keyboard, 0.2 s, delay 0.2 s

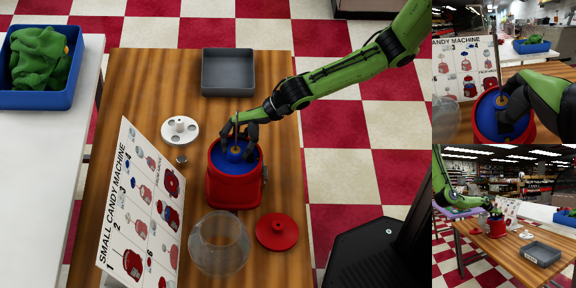R 62 1250 1015, -26 82 -52, -90 0 45, 35, tips 15 21 124, 24 71 125, 6 72 125, -10 40 61. Base. Camera 1406, 1 77 64, 100 -1 0

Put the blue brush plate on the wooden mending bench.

> r20 x15 ring 0 1 -1
